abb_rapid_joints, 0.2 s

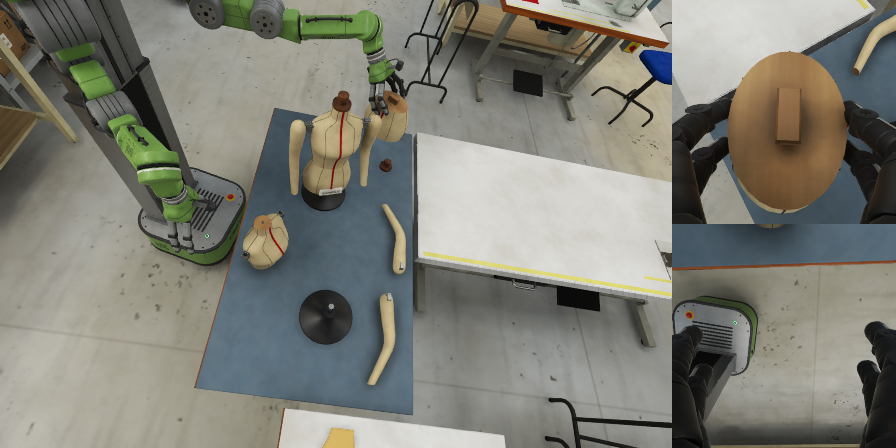R joints 32 -36 84 68 64 -150 109, 385 -372 205, 5 2 -100, 20 -98 -1, 126, tips 18 -74 147, 18 74 147, -18 74 147, -18 -74 147. L joints 13 31 46 25 43 -82 78, 781 279 268, 59 -19 -79, -35 -93 -4, 83, tips 19 52 147, 18 -47 147, -18 -53 146, -18 55 146. Torso joints 776. Base. Camera 771 -690 1049, -2 49 -87, 94 31 15
T_ROB_R: MoveAbsJ [31.8,-36.2,83.8,67.7,64.0,-149.5,109.1], vmax, fine, tool0;
T_ROB_R: g_MoveTo 126.1;
T_ROB_R: Set_thumb [18.4,-73.9,146.7];
T_ROB_R: Set_index [18.4,73.7,146.7];
T_ROB_R: Set_middle [-18.4,73.7,146.7];
T_ROB_R: Set_ring [-18.4,-73.7,146.7];
T_ROB_L: MoveAbsJ [13.1,31.4,46.5,24.5,43.3,-82.4,77.5], vmax, fine, tool0;
T_ROB_L: g_MoveTo 83.1;
T_ROB_L: Set_thumb [18.7,51.7,147.2];
T_ROB_L: Set_index [18.4,-47.4,146.7];
T_ROB_L: Set_middle [-18.4,-53.4,146.5];
T_ROB_L: Set_ring [-18.4,55.1,146.4];
Set_torso [776.3];
Set_base [0.0,0.0,0.0];

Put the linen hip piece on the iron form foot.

T_ROB_R: Set_thumb [18.4,-73.8,146.7];
T_ROB_R: Set_index [18.4,73.6,146.7];
T_ROB_R: Set_middle [-18.4,73.6,146.7];
T_ROB_R: Set_ring [-18.4,-73.6,146.7];
T_ROB_L: MoveAbsJ [11.7,42.8,40.4,19.7,39.8,-81.3,78.9], vmax, fine, tool0;
T_ROB_L: g_MoveTo 67.8;
T_ROB_L: Set_thumb [18.7,27.2,145.2];
T_ROB_L: Set_index [18.4,-7.9,138.7];
T_ROB_L: Set_middle [-18.4,-9.9,139.4];
T_ROB_L: Set_ring [-18.4,7.6,138.4];
Set_base [-0.1,0.0,0.0];
